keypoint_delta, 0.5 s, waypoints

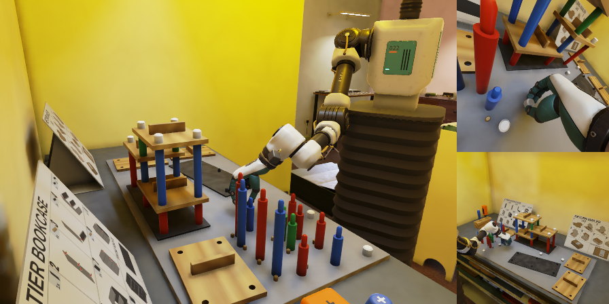R 48 403 804, -5 100 -7, -96 -3 28, 12, tips 15 33 124, 24 61 125, 6 59 125, -10 43 56, -22 42 51. Base. Camera 450, 0 30 96, 100 -1 0

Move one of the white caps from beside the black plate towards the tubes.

R498507499490499503513500496t503524490i498487495m500489494r500500500l500500500 B500500500
